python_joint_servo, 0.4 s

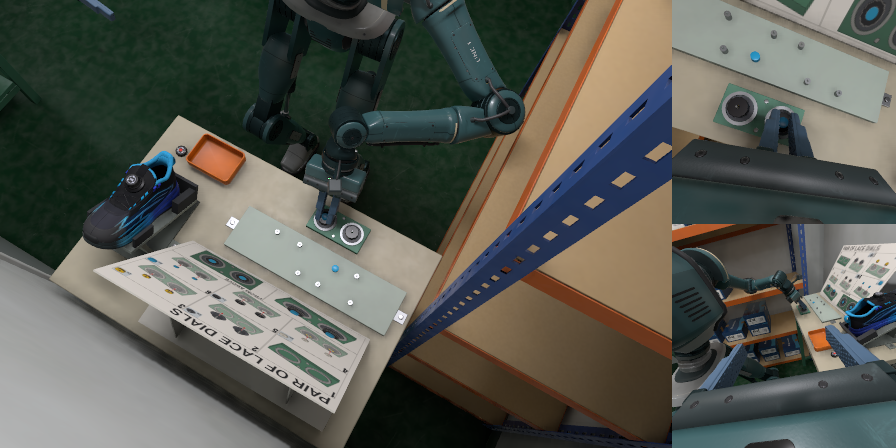R joints 1 48 25 121 -50 88 -50, 323 -237 247, 6 97 -22, 100 -6 2, 110. L joints 32 58 -42 125 -143 84 59, 461 279 41, 53 8 -85, 14 -99 0, 14. Torso joints 386. Base. Camera 778 473 1015, -30 -16 -94, -50 87 1
right.servo_j([0.026, 0.837, 0.436, 2.109, -0.871, 1.527, -0.872])
right.gripper.move(0.110)
left.servo_j([0.551, 1.017, -0.728, 2.177, -2.493, 1.460, 1.025])
left.gripper.move(0.014)
torso.move(0.386)
base.move(0.000, 0.000, 0.000)

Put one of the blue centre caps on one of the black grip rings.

right.servo_j([0.029, 0.839, 0.435, 2.110, -0.870, 1.526, -0.869])
left.servo_j([0.556, 1.015, -0.729, 2.172, -2.477, 1.470, 1.020])
left.gripper.move(0.007)
